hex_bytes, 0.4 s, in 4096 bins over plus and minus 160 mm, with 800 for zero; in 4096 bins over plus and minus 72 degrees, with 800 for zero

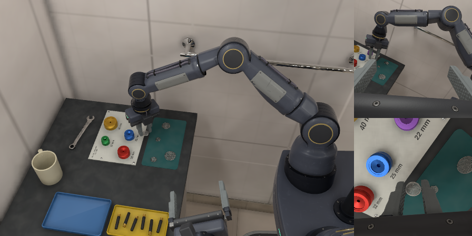R -127 1029 859, 0 100 0, 87 0 49, 25. L 42 773 452, -4 7 100, 95 -30 6, 110. Camera 1076, -1 75 67, 100 1 0

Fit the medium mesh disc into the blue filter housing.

8EE6A480A800800800C74800800800800800800000
